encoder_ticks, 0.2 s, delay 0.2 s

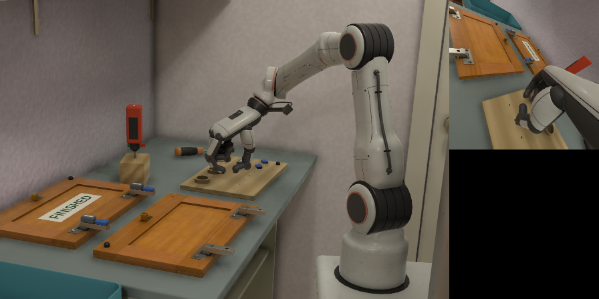R joints 59 9 107 21 80 -126, 431 -327 852, 4 3 -100, 90 44 5, 7, tips 24 46 154, 25 87 157, 8 62 105, -14 57 94, -30 55 85. Torso joints 317. Camera 274 1383 1391, 10 -96 -26, -99 -11 3
2716,2152,3263,2288,2956,610,7,24,46,154,25,87,157,8,62,105,-14,57,94,-30,55,85,317

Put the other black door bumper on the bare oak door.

2813,2254,3125,2213,3048,548,8,24,46,154,25,87,157,8,62,105,-14,57,94,-30,55,84,317
